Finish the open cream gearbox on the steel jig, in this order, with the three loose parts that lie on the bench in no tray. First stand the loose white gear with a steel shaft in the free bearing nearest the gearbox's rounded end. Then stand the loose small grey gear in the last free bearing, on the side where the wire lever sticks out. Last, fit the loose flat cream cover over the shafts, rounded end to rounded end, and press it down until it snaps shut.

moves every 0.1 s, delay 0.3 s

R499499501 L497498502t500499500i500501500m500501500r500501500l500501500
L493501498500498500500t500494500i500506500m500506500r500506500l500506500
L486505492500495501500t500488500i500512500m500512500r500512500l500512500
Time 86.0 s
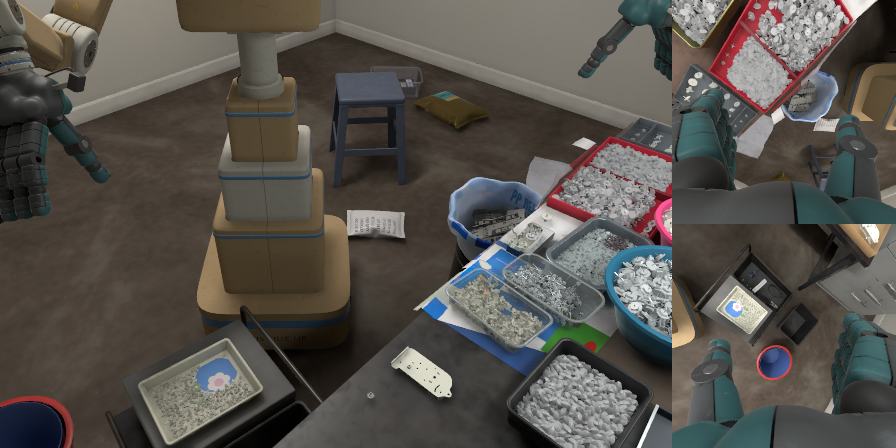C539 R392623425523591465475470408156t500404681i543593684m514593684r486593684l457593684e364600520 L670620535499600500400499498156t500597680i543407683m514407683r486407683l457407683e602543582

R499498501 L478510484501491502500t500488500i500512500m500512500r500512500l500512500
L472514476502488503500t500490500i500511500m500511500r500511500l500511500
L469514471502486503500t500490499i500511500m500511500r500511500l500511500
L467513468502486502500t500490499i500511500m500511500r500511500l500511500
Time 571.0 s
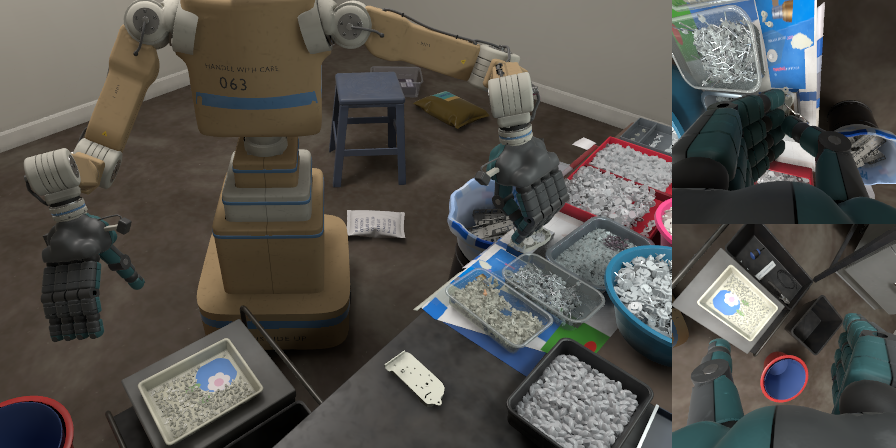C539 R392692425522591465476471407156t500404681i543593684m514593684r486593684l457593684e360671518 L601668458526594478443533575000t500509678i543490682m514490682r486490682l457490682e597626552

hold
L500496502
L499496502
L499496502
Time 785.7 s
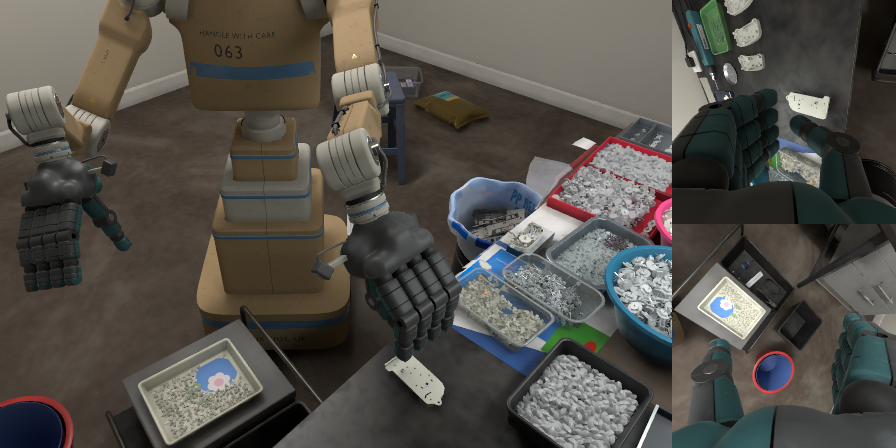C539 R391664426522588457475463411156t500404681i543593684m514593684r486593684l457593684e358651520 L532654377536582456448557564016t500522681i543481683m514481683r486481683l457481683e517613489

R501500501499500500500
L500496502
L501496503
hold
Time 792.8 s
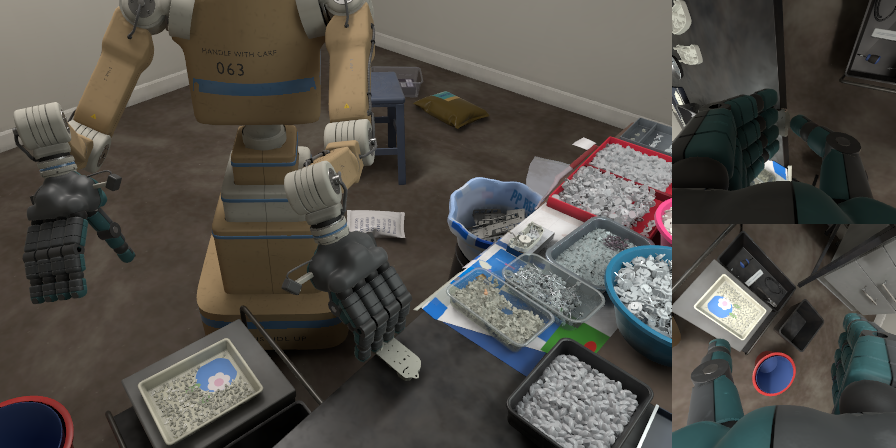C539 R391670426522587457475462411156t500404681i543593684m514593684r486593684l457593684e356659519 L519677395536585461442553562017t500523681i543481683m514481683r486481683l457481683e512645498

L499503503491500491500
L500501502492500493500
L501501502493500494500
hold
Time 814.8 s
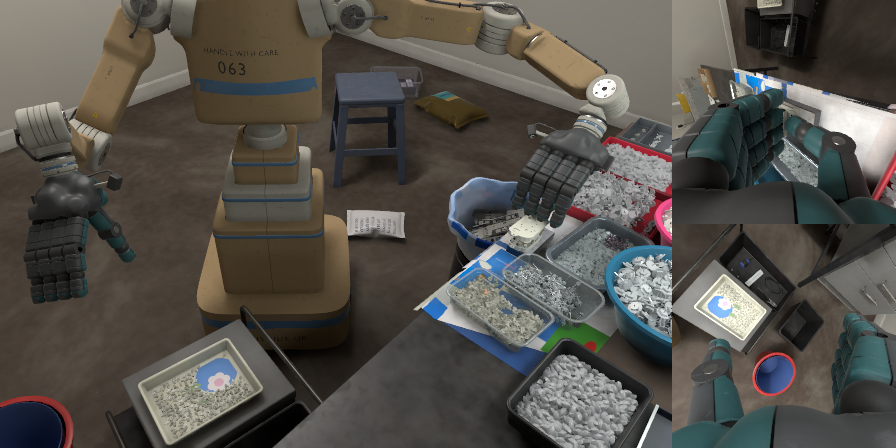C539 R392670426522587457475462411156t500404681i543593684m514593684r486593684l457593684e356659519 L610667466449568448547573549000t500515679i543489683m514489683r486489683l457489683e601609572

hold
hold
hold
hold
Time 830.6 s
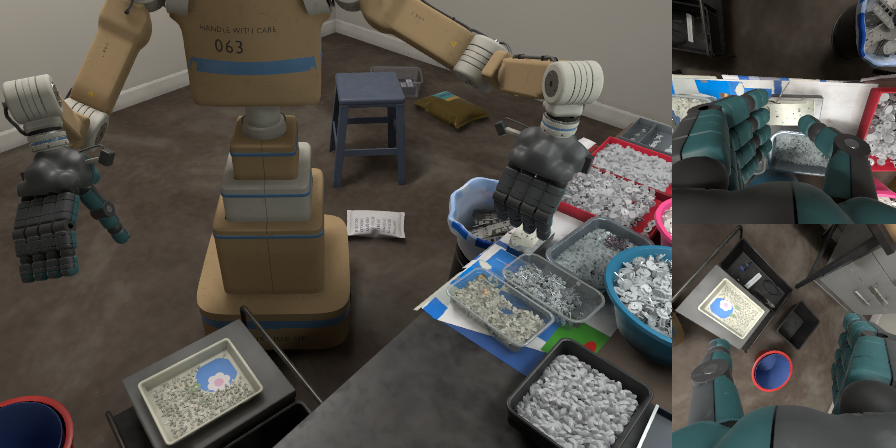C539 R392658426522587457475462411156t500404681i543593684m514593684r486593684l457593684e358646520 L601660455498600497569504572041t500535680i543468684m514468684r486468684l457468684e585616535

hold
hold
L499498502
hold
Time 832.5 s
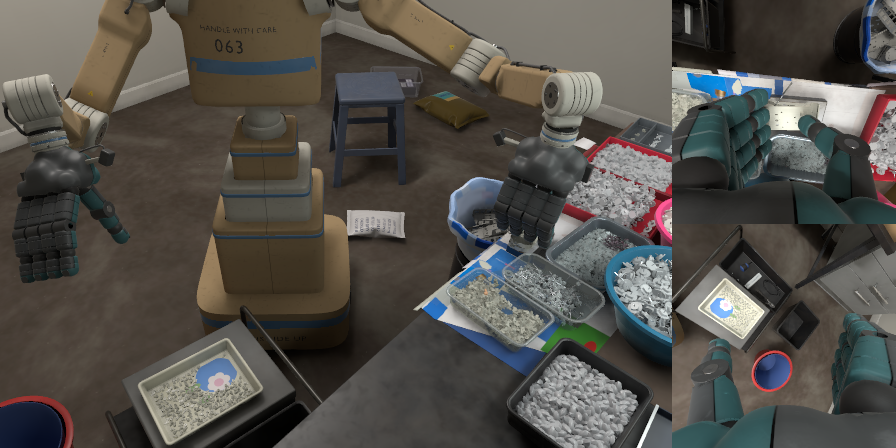C539 R392658426522587457475462411156t500404681i543593684m514593684r486593684l457593684e358646520 L601664454498600498565503576041t500535680i543468684m514468684r486468684l457468684e584618534

L499498502
hold
hold
hold
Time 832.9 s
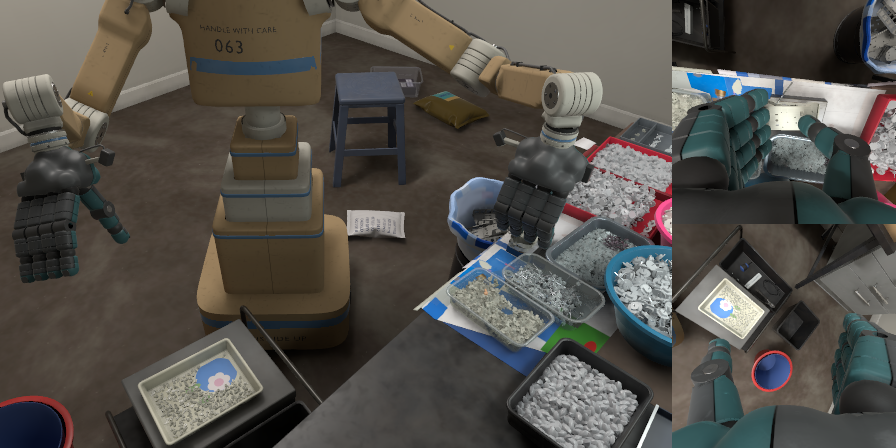C539 R392658426522587457475462411156t500404681i543593684m514593684r486593684l457593684e358646520 L601664454498600498565503576041t500535680i543468684m514468684r486468684l457468684e584618534

L499498502499499501500
L500497502498499501500
L500497502497500502500
L499497502497501502500
L500498502498500502500
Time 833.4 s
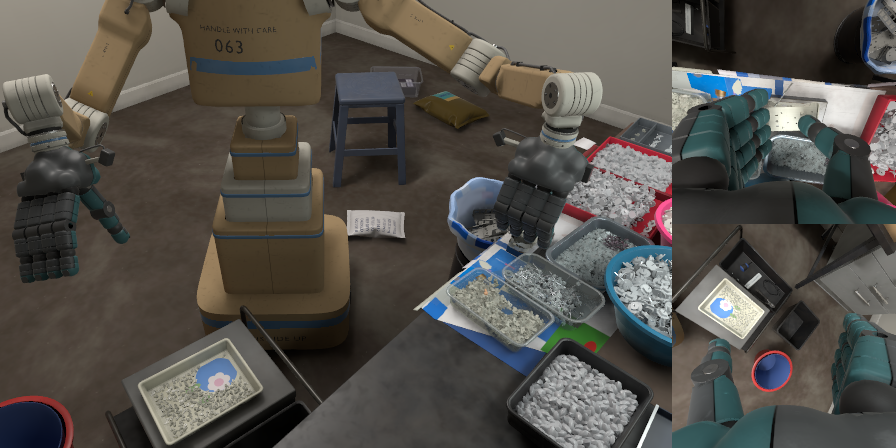C539 R392658426522587457475462411156t500404681i543593684m514593684r486593684l457593684e358646520 L601664454497600497564504577041t500535680i543468684m514468684r486468684l457468684e584618535

L500498502498500502500
hold
hold
hold
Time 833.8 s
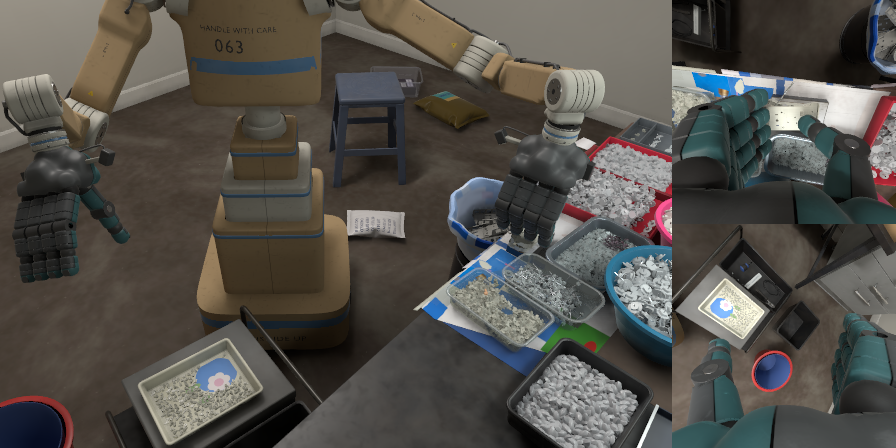C539 R392658426522587457475462411156t500404681i543593684m514593684r486593684l457593684e358646520 L602664454494600494564508576041t500535680i543468684m514468684r486468684l457468684e586617537

R499495501 L499495501
R499488501e504489497 L499488501e496492495
R499480501e506480498 L499479501499500500500e495483495
R499475501e506476498 L499474502e494479494
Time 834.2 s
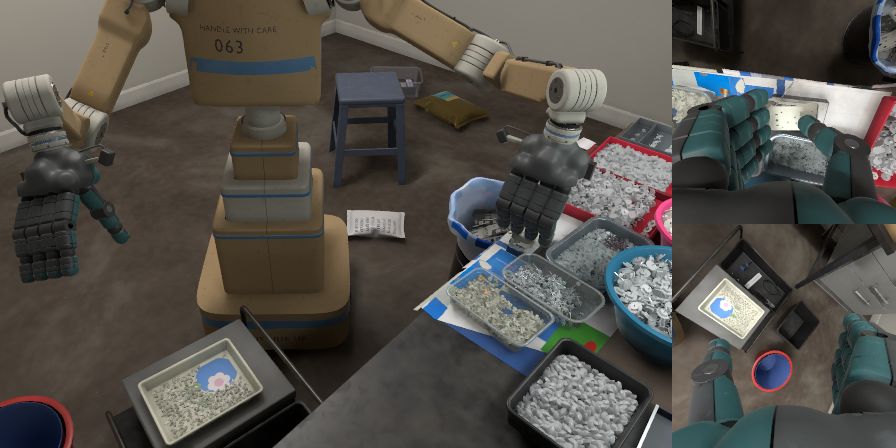C539 R392658426522587457475462411156t500404681i543593684m514593684r486593684l457593684e358646520 L602664454493600493564510576041t500535680i543468684m514468684r486468684l457468684e586617538

R499478502e506478498 L499477503e494481493
R499484501e507482499 L499483501e493485493
R499492501 L499491501
R499498501
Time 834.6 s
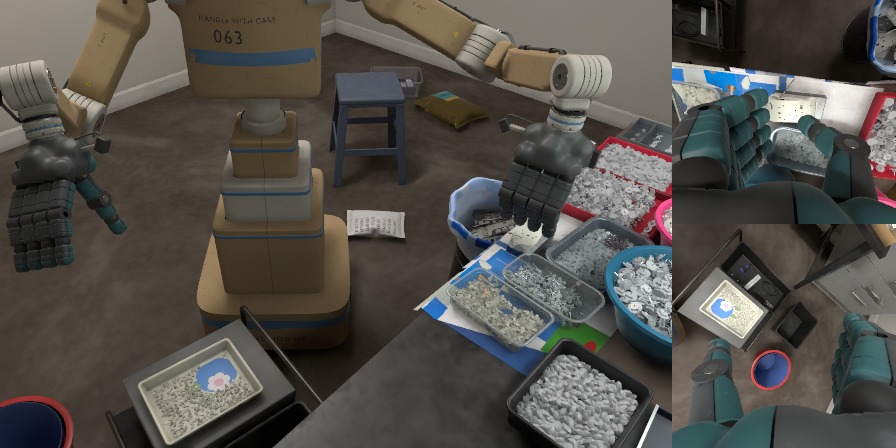C539 R392650426522587456475462411156t500404681i543593684m514593684r486593684l457593684e358639520 L602656454493599492564510576041t500535680i543468684m514468684r486468684l457468684e586610538

hold
hold
hold
L499498502501493500500t500501500i500499500m500499500r500499500l500499500
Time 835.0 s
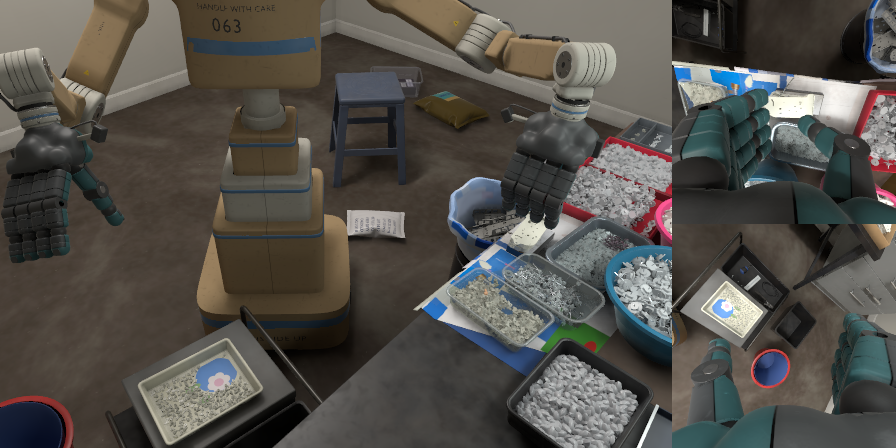C539 R392646426522587457475462411156t500404681i543593684m514593684r486593684l457593684e359635520 L602653454493599492564510576041t500535680i543468684m514468684r486468684l457468684e585606538

L500500502501486500500t500507500i500493500m500493500r500493500l500493500
L500501503501483499500t500508500
L500500503501483499500
L499500503501483500500t500504500
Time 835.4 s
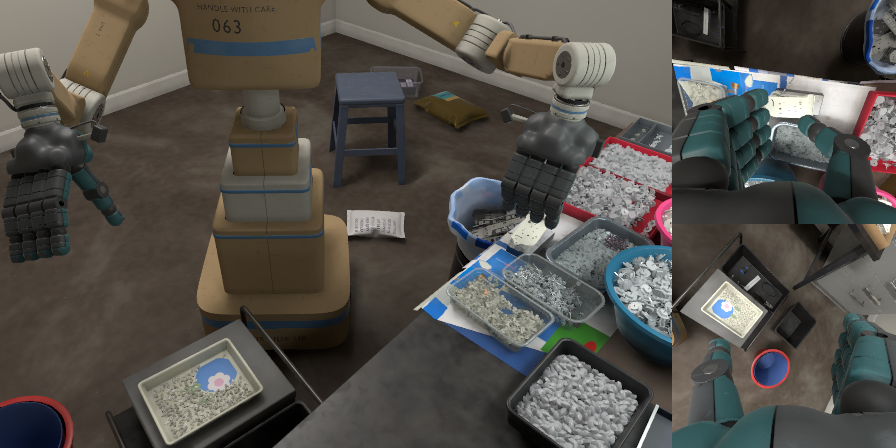C539 R392646426522587457475462411156t500404681i543593684m514593684r486593684l457593684e359635520 L602653454493599492563510577041t500535680i543468684m514468684r486468684l457468684e585606538

L499501503501482500500
L500501503501482499500
L500500503501483499500
L500500504501483500500
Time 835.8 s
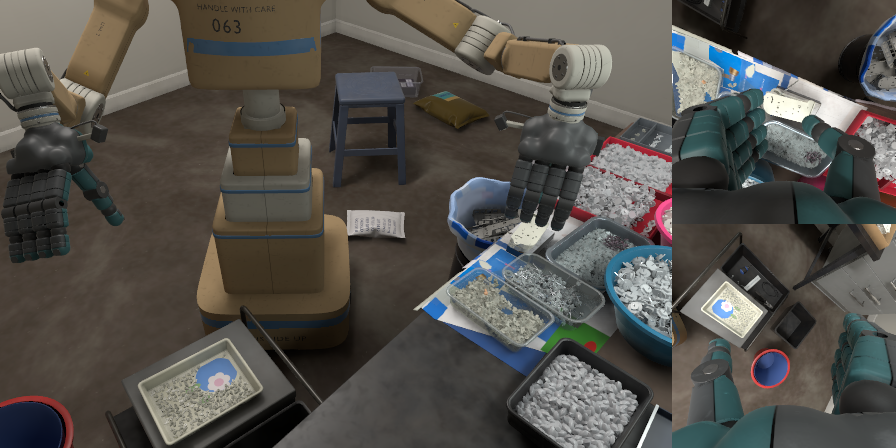C539 R392646426522587457475462411156t500404681i543593684m514593684r486593684l457593684e359635520 L602654455496600493539508592054t500541680i543461684m514461684r486461684l457461684e585607538

L500501503501483500500
L500501503501483499500
L499500503501482499500
L500500503501482500500
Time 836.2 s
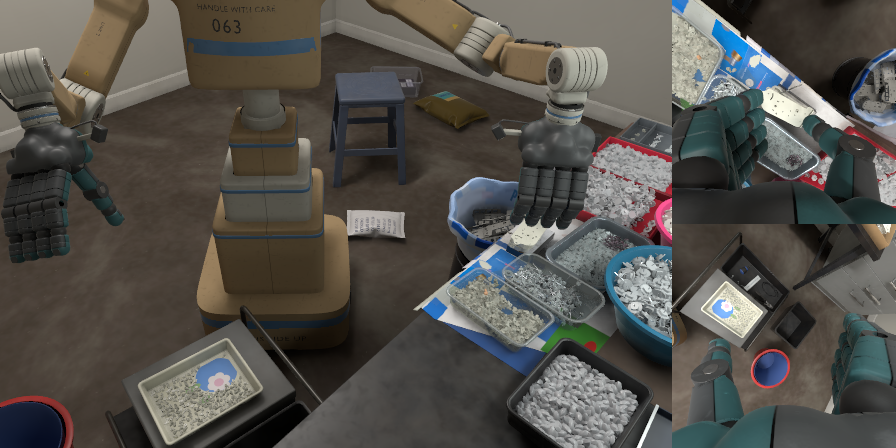C539 R392646426522587457475462411156t500404681i543593684m514593684r486593684l457593684e359635520 L603655455498600494512506599055t500542680i543461684m514461684r486461684l457461684e585608539

L500500503501483500500
L500500502501483499500
L500500502501483499500
L499501503501483500500
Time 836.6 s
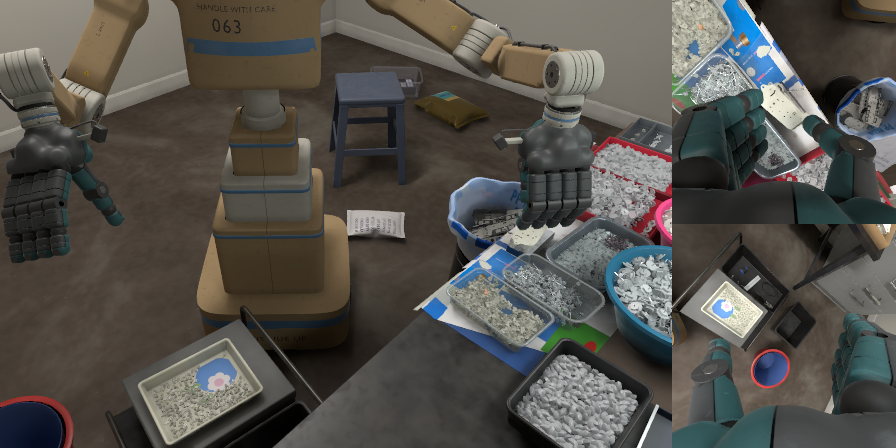C539 R392646426522587457475462411156t500404681i543593684m514593684r486593684l457593684e359635520 L603656456500600496485504599055t500542680i543461684m514461684r486461684l457461684e584609538

L500501504501483500500
L500501503501483499500
L500500503501482499500
L500500503501482500500
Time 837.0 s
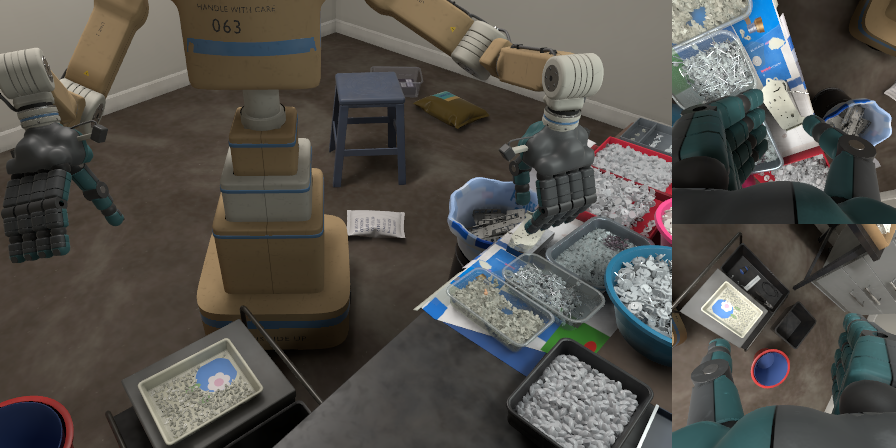C539 R392646426522587457475462411156t500404681i543593684m514593684r486593684l457593684e359635520 L603658457502600498460502591055t500542680i543461684m514461684r486461684l457461684e584609537

L500500502501483500500
L500500502501484499500
L500500502501486499500
L499499502500492500500
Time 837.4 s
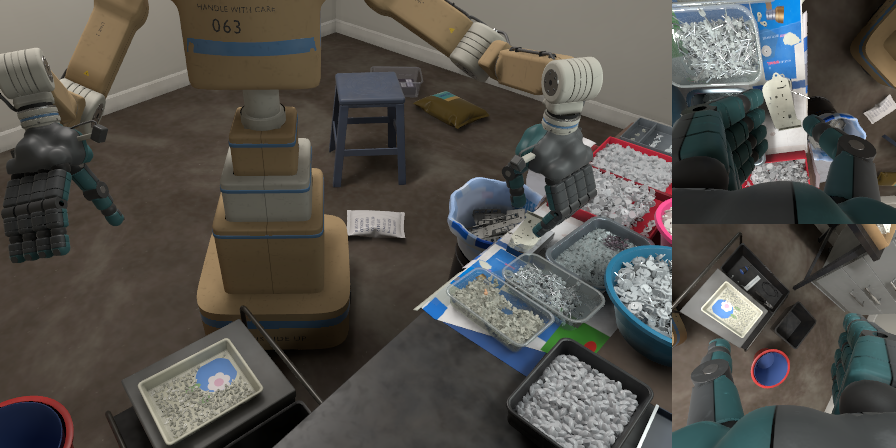C539 R392646426522587457475462411156t500404681i543593684m514593684r486593684l457593684e359635520 L604659457503600501439501579055t500542680i543461684m514461684r486461684l457461684e583610537

hold
hold
hold
hold
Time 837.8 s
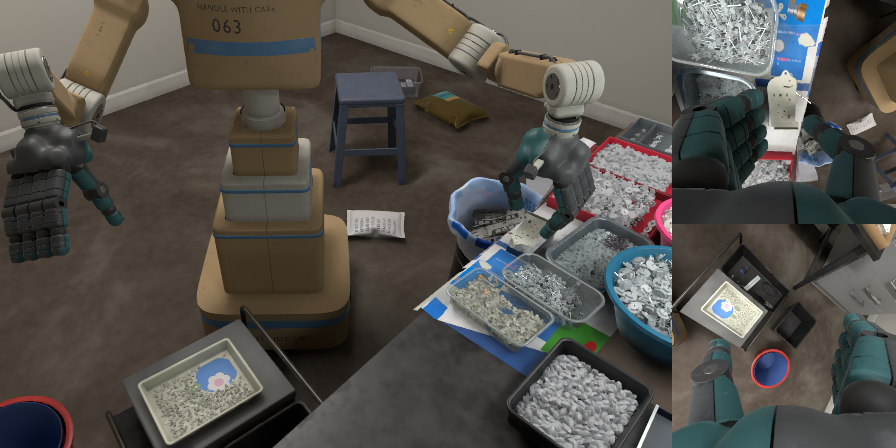C539 R392646426522587457475462411156t500404681i543593684m514593684r486593684l457593684e359635520 L604660458502600503422500563055t500542680i543461684m514461684r486461684l457461684e582610535

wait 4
L500503501499499500500
L500509501498498501500
L500512501
L500512501499499500500
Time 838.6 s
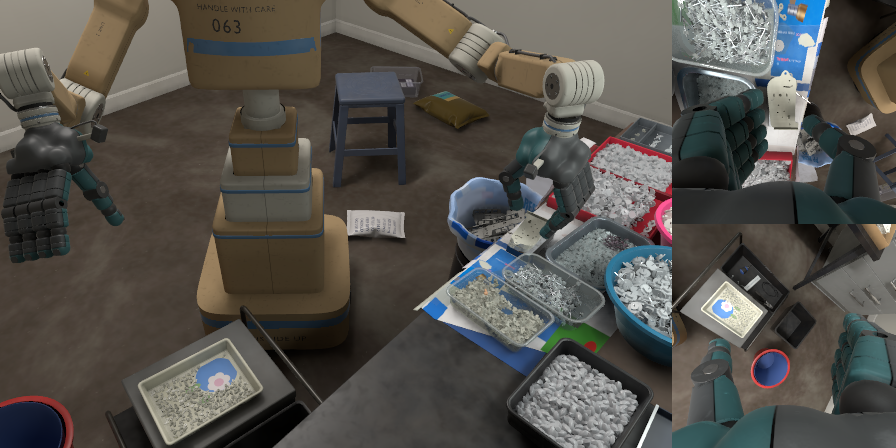C539 R392646426522587457475462411156t500404681i543593684m514593684r486593684l457593684e359635520 L604660458503600502422500563055t500542680i543461684m514461684r486461684l457461684e582610536

L500511501
L499509501
L499504501
hold
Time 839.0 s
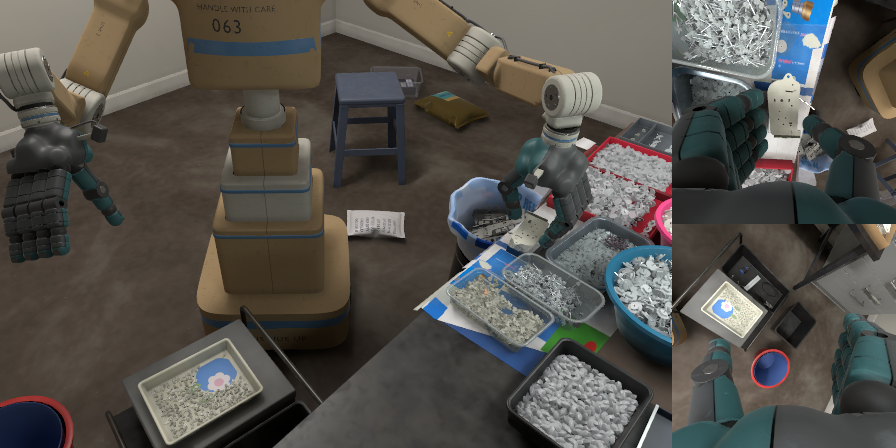C539 R392646426522587457475462411156t500404681i543593684m514593684r486593684l457593684e359635520 L605666457501600501421501562055t500542680i543461684m514461684r486461684l457461684e582612536

hold
hold
hold
hold
hold
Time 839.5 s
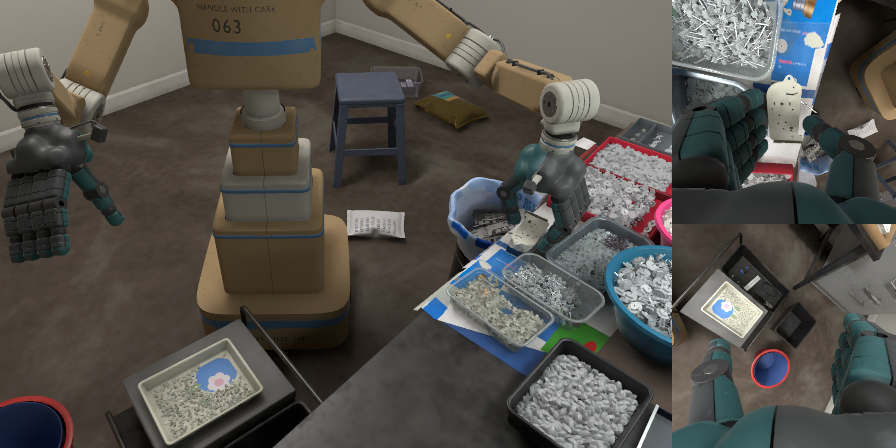C539 R392646426522587457475462411156t500404681i543593684m514593684r486593684l457593684e359635520 L605668457502600501421501562055t500542680i543461684m514461684r486461684l457461684e581613537

hold
Lt500498500i500503500m500503500r500503500l500503500
Lt500495500i500506500m500506500r500506500l500506500
hold
Lt500495500i500506500m500506500r500506500l500506500
Lt500495500
Lt500499500i500501500m500501500r500501500l500501500
Lt500496499i500502499m500501499r500501499l500502499
Lt500493498i500503499m500503499r500503499l500503499
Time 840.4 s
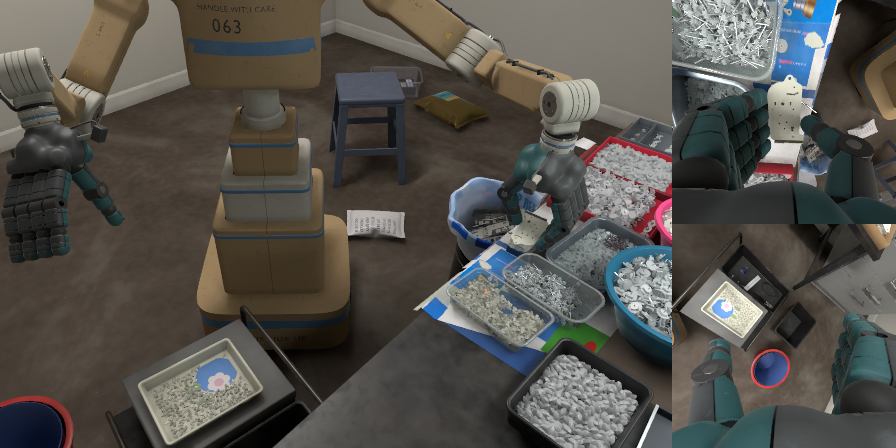C539 R392646426522587457475462411156t500404681i543593684m514593684r486593684l457593684e359635520 L605668457502600501421501562045t500538680i543467684m514467684r486467684l457467684e581613537

Lt500491498i500504499m500504499r500504499l500504499
hold
Li500504499m500504499r500504499l500504499
Lt500492498
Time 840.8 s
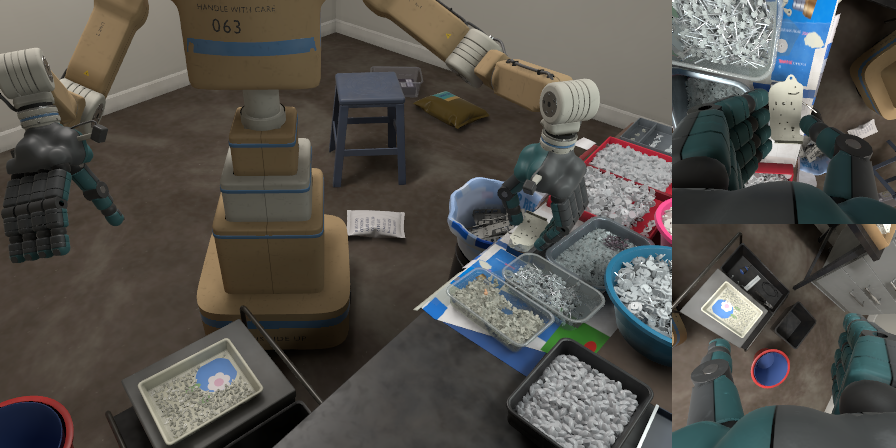C539 R392646426522587457475462411156t500404681i543593684m514593684r486593684l457593684e359635520 L605668457502600501421501562042t500537680i543469684m514469684r486469684l457469684e581613537

hold
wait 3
L499497501
L499495501
L500494501
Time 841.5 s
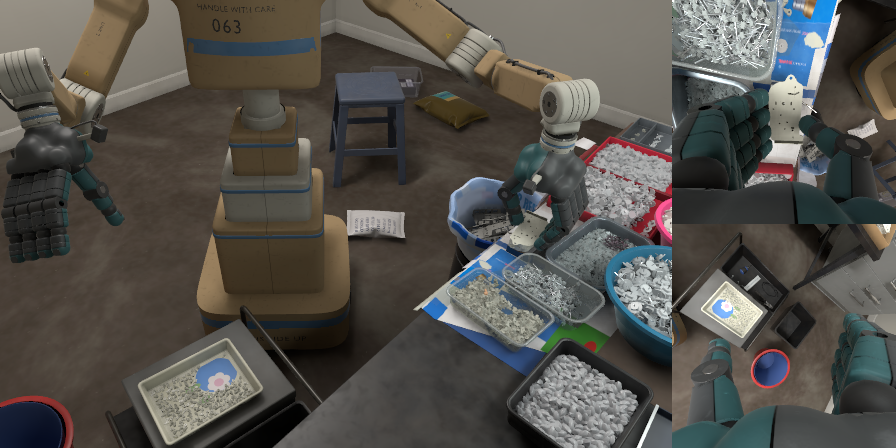C539 R392646426522587457475462411156t500404681i543593684m514593684r486593684l457593684e359635520 L605668457502600501421501562041t500536680i543469683m514469683r486469684l457469683e581613537

L500493502
L499493502i500503499m500504499r500504499l500503499
L499492502t500495500i500503500l500503500
L499490501t500498500i500501500m500501500r500501500l500501500
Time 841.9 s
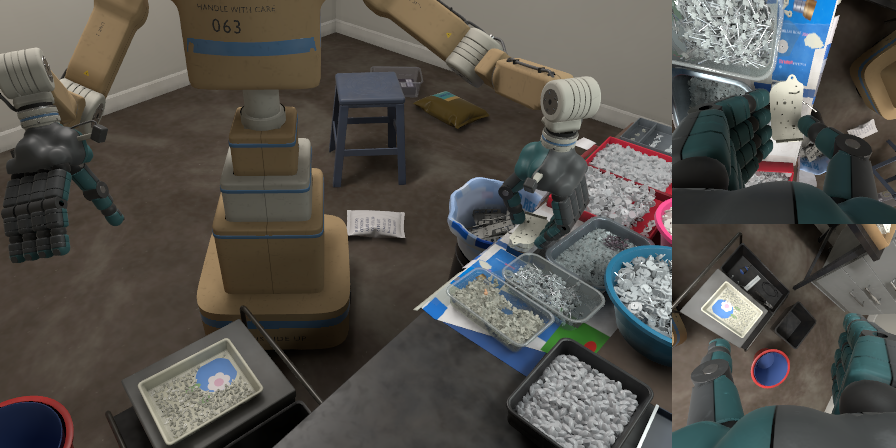C539 R392646426522587457475462411156t500404681i543593684m514593684r486593684l457593684e359635520 L605667457502600501421501562037t500533679i543471683m514471683r486471683l457471683e581613536

L499490501t500504502i500497501m500497501r500497501l500497501
L499491501
L499492502
hold
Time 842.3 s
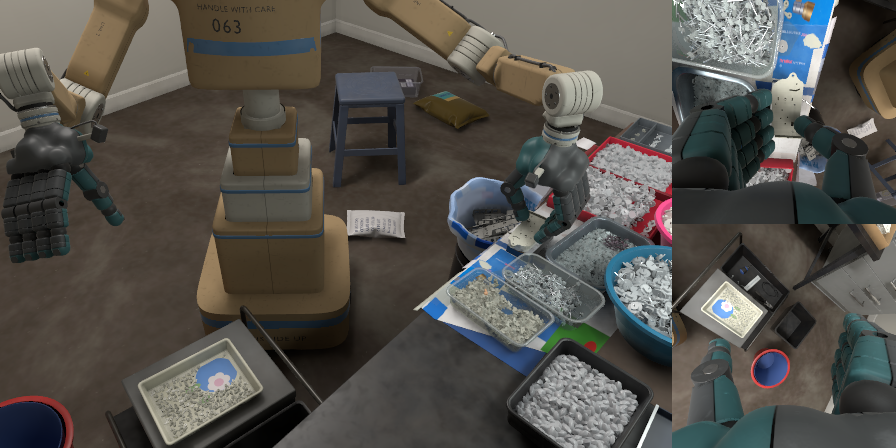C539 R392646426522587457475462411156t500404681i543593684m514593684r486593684l457593684e359635520 L605665457502600501421501562029t500528678i543473683m514473683r486473683l457473683e582612536

hold
L499498501
hold
L499498502t500503500i500497500m500497500r500497500l500497500
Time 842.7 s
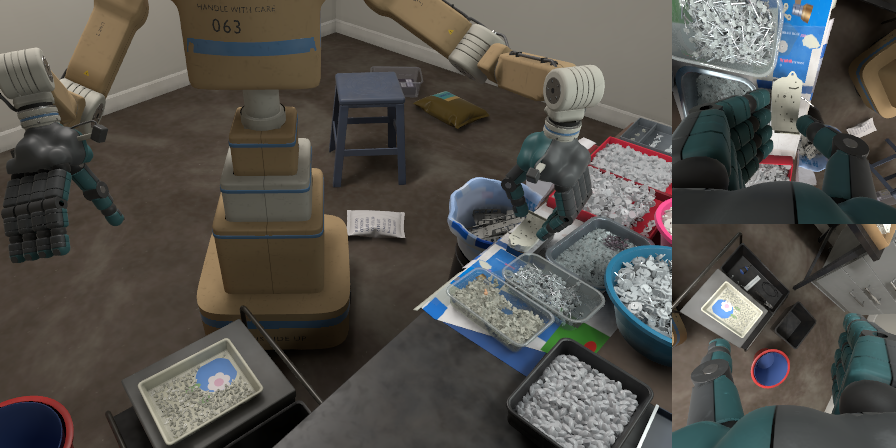C539 R392646426522587457475462411156t500404681i543593684m514593684r486593684l457593684e359635520 L605662457502600501421501562036t500532680i543470683m514470683r486470683l457470683e582611536

L498498502501501499500t500509500i500491500m500491500r500491500l500491500
L498499502502502498500t500511500i500490500m500490500r500490500l500490500
L498499501502503498500
L499499501502503498500t500505500
L499498501502503499500
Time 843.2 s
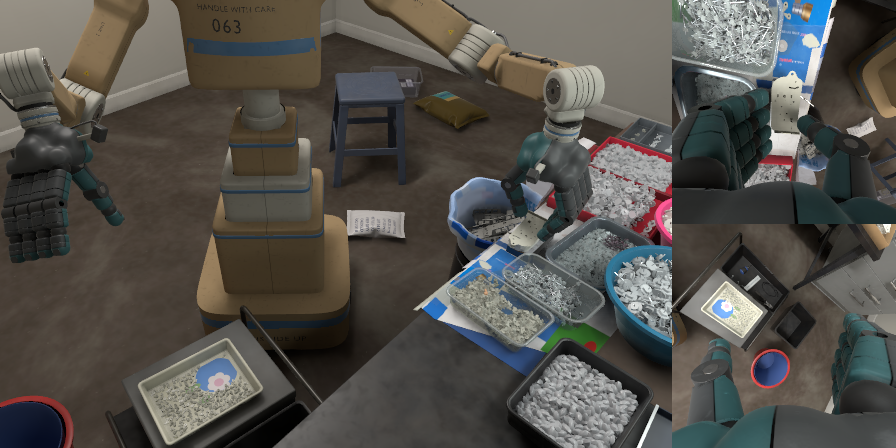C539 R392646426522587457475462411156t500404681i543593684m514593684r486593684l457593684e359635520 L605662457502600501421501562042t500535680i543467684m514467684r486467684l457467684e582611536

L498499501502503499500
L498503501
L499506502501501499500
L500507502
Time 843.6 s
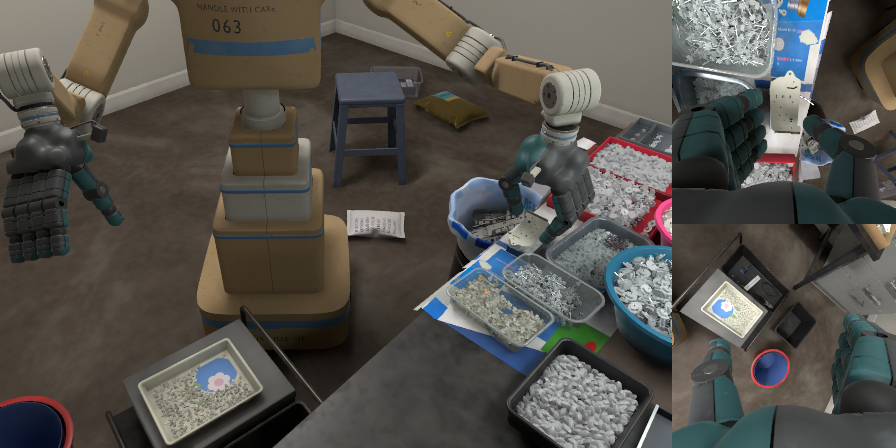C539 R392646426522587457475462411156t500404681i543593684m514593684r486593684l457593684e359635520 L605663457505600504424500565057t500542680i543460684m514460684r486460684l457460684e580612534

L499508501
L499507501
L499506502
L499503502
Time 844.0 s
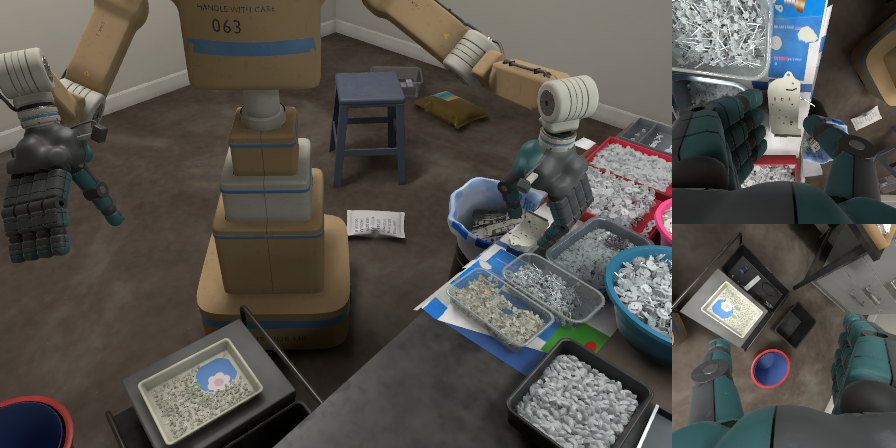C539 R392646426522587457475462411156t500404681i543593684m514593684r486593684l457593684e359635520 L605666457506600506426500567057t500543680i543460684m514460684r486460684l457460684e579613533

hold
hold
hold
hold
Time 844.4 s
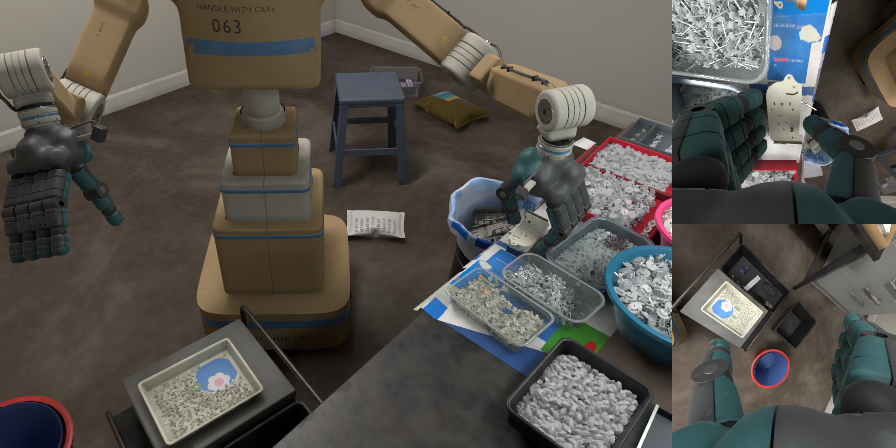C539 R392646426522587457475462411156t500404681i543593684m514593684r486593684l457593684e359635520 L605669457506600506426500567057t500543680i543460684m514460684r486460684l457460684e578614533

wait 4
Lt500495500i500505500m500505500r500505500l500505500
Lt500489500i500511500m500511500r500511500l500511500
Lt500498500i500501500m500501500r500501500l500501500
Lt500494499i500501500m500501500r500501500l500501500
Lt500497500i500504500m500504500r500504500l500504500
Lt500495500i500505500m500505500r500505500l500505500
Lt500500501i500505500m500505500r500505500l500505500
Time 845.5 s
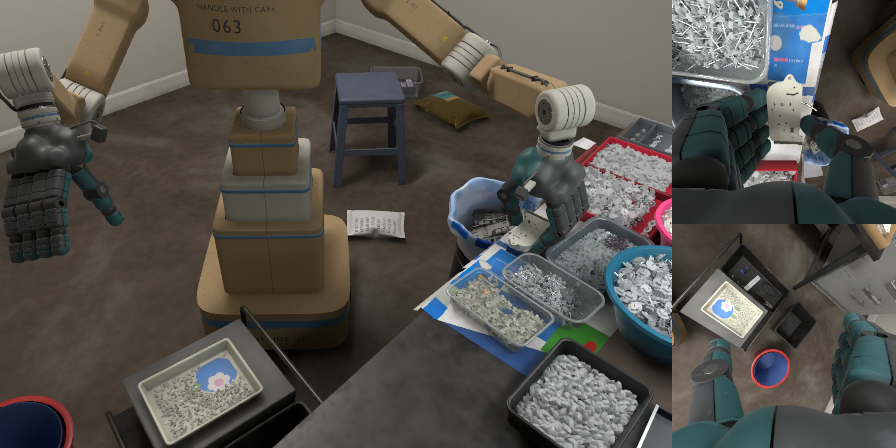C539 R392646426522587457475462411156t500404681i543593684m514593684r486593684l457593684e359635520 L605669457506600506426500567045t500537680i543466684m514466684r486466684l457466684e578614533

Lt500497500i500500499m500499500r500499500l500500499
Lt500493498i500501499m500500499r500500499l500501499
Lt500489497i500502499m500501499r500501499l500502499
Lt500491497m500503499r500503499
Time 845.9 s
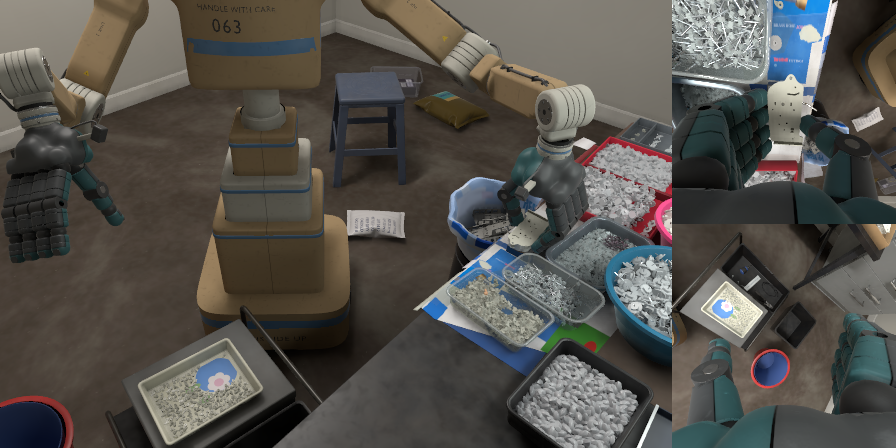C539 R392646426522587457475462411156t500404681i543593684m514593684r486593684l457593684e359635520 L605669457506600506426500567042t500536681i543468684m514468684r486468684l457468684e578614533

Lt500493498i500504499m500504499r500504499l500504499
Li500505499m500505499r500505499
hold
hold
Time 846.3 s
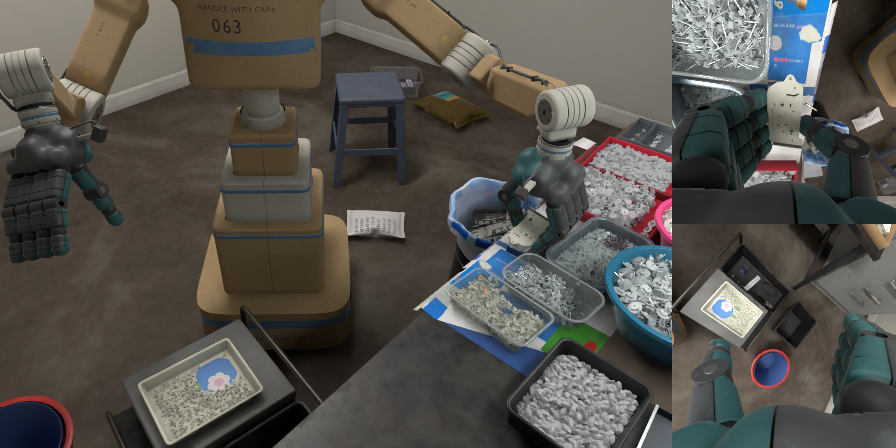C539 R392646426522587457475462411156t500404681i543593684m514593684r486593684l457593684e359635520 L605669457506600506426500567038t500532679i543468683m514468683r486468683l457468683e578614533

Lt500494499
hold
hold
hold
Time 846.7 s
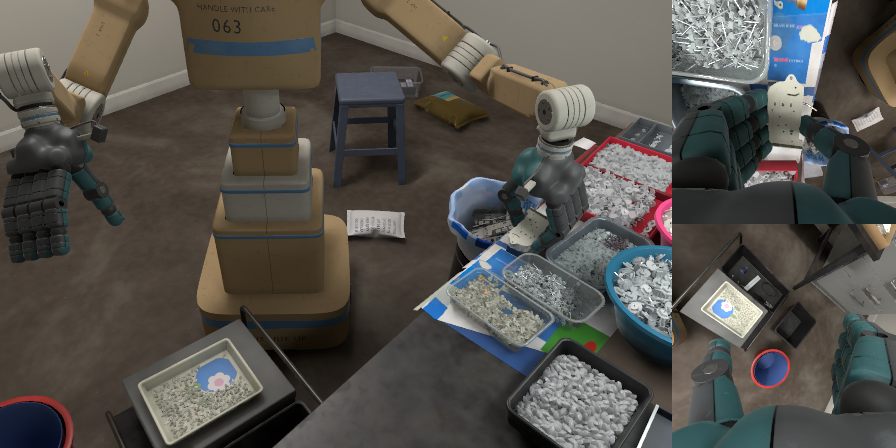C539 R392646426522587457475462411156t500404681i543593684m514593684r486593684l457593684e359635520 L605669457506600506426500567037t500532679i543469683m514469683r486469683l457469683e578614533

hold
L499497501
L499496501
L498495502
L499494502
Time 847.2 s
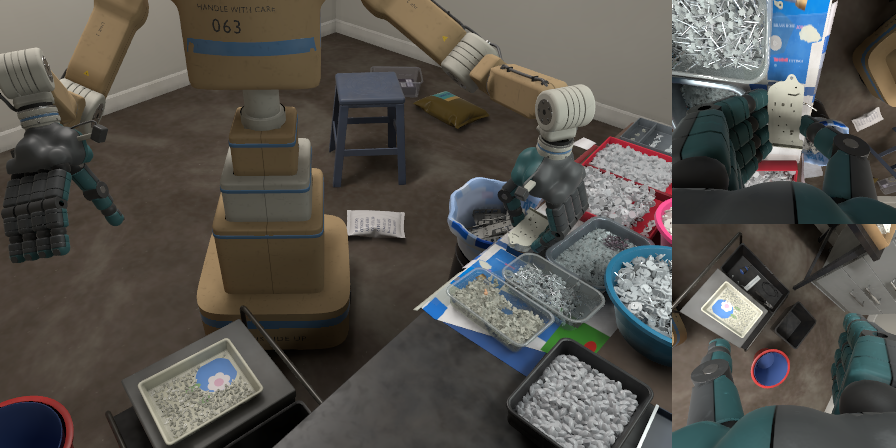C539 R392646426522587457475462411156t500404681i543593684m514593684r486593684l457593684e359635520 L605669457506600506426500567037t500532679i543469683m514469683r486469683l457469683e578614533

L499494502
L499494501
L499493501
L499492501
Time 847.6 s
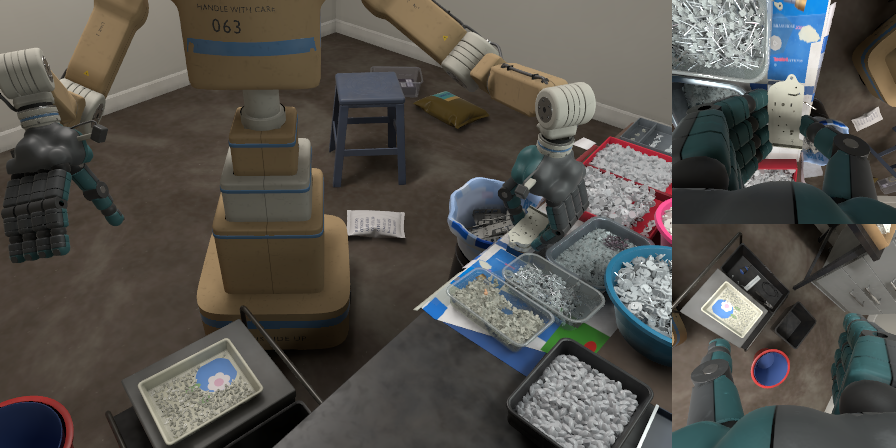C539 R392646426522587457475462411156t500404681i543593684m514593684r486593684l457593684e359635520 L604668457506600506426500567037t500532679i543469683m514469683r486469683l457469683e578614533

L499492501
L499492502
L499493502
L499495501
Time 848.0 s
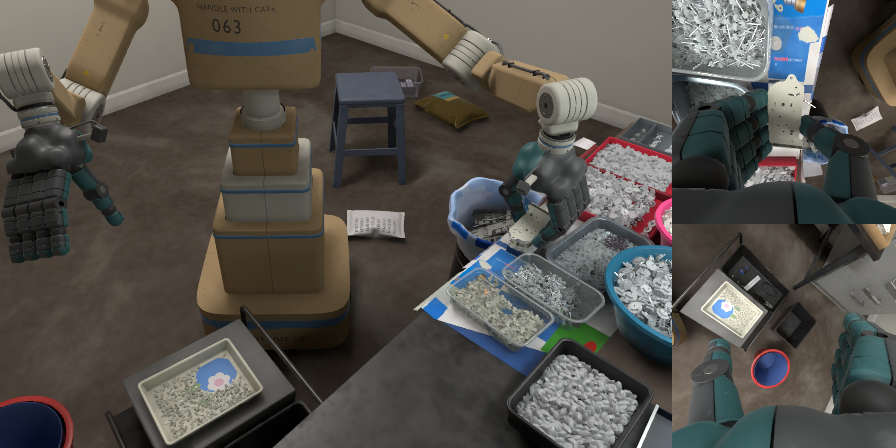C539 R392646426522587457475462411156t500404681i543593684m514593684r486593684l457593684e359635520 L604666457506600506426500567037t500532679i543469683m514469683r486469683l457469683e579613533

hold
hold
L499497502
hold
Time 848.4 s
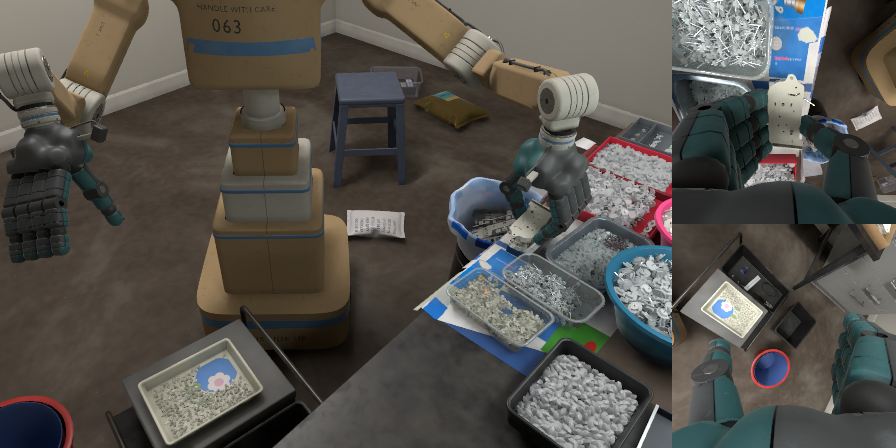C539 R392646426522587457475462411156t500404681i543593684m514593684r486593684l457593684e359635520 L604664457506600506426500567037t500532679i543469683m514469683r486469683l457469683e579612533

L500497503499499500500
L504494507497500500500
L510491513495501499500
L513493516494500499500
L514497518494500500500
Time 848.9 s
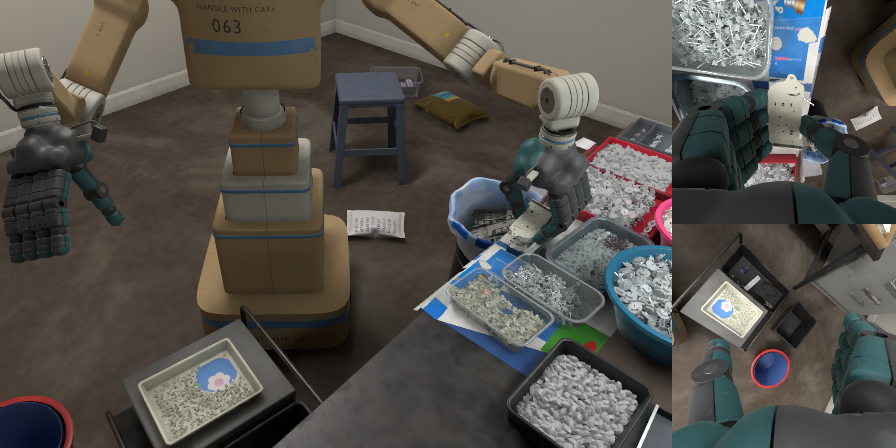C539 R392646426522587457475462411156t500404681i543593684m514593684r486593684l457593684e359635520 L604664457506600506426500567037t500532679i543469683m514469683r486469683l457469683e579612533

R499499501 L515498518495501500500
L515498517495500500500
L514498517494500500500
L514498518494500500500
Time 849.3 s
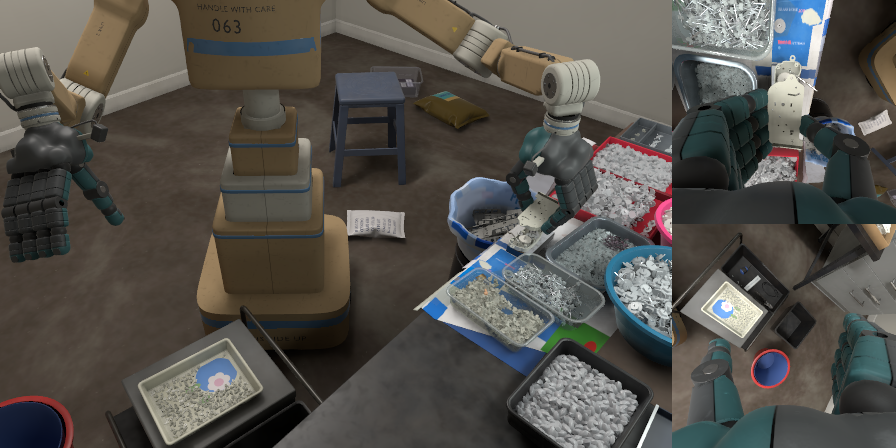C539 R392646426522587457475462411156t500404681i543593684m514593684r486593684l457593684e359635520 L610662463507600498426507567037t500532679i543469683m514469683r486469683l457469683e587610545

L513497517495500499500
L511497514496501499500
L506498509
hold
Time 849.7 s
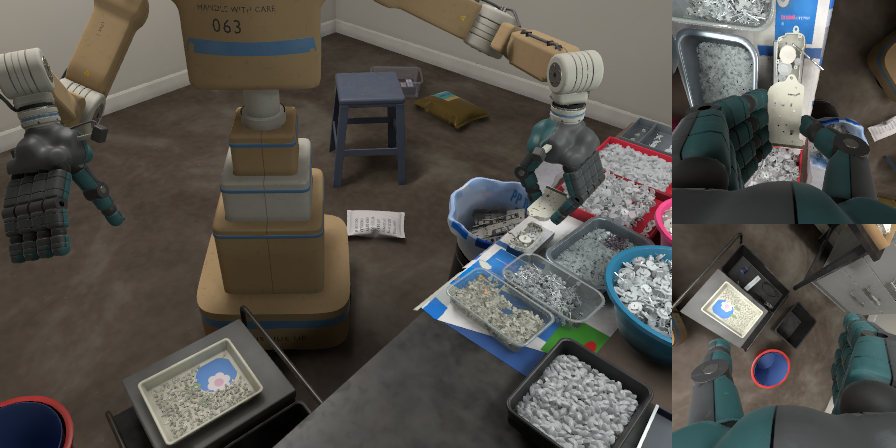C539 R392646426522587457475462411156t500404681i543593684m514593684r486593684l457593684e359635520 L617663470507599490426512566037t500532679i543469683m514469683r486469683l457469683e594605558

hold
hold
hold
hold
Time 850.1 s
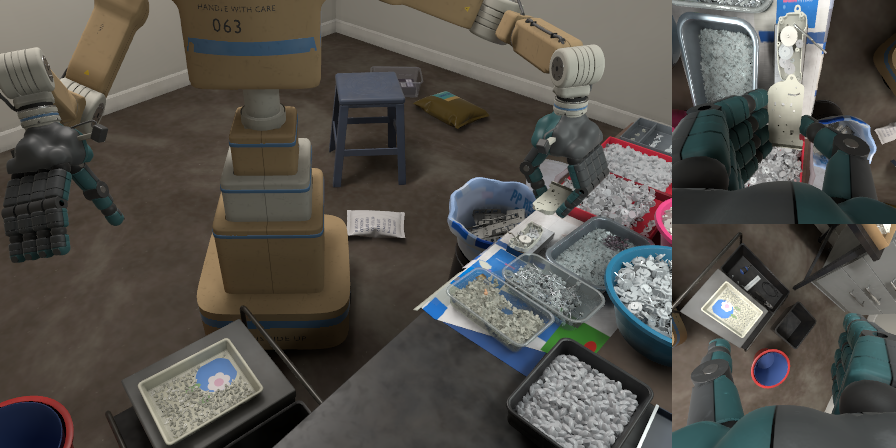C539 R392646426522587457475462411156t500404681i543593684m514593684r486593684l457593684e359635520 L620663473508599486427515567037t500532679i543469683m514469683r486469683l457469683e597601564

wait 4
L495498496
L489499491500499501500
L486500488
L486500489
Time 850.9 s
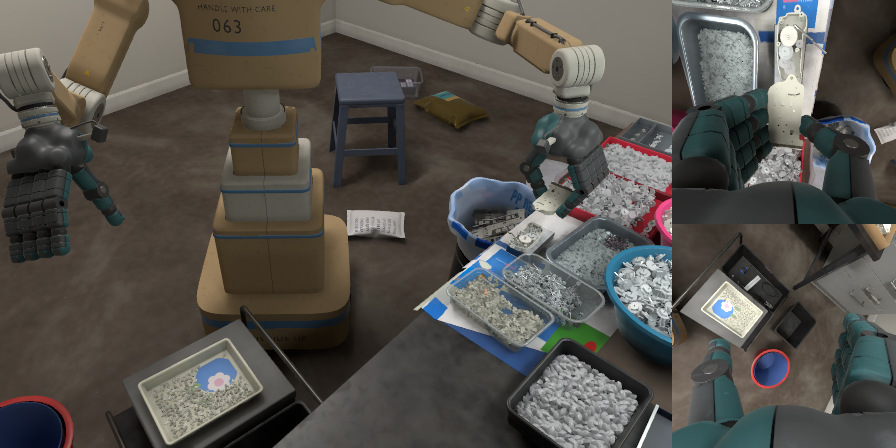C539 R392646426522587457475462411156t500404681i543593684m514593684r486593684l457593684e359635520 L620663473508599486427515567037t500532679i543469683m514469683r486469683l457469683e596601564

L487500489
L487501489
L487503489
L487504489
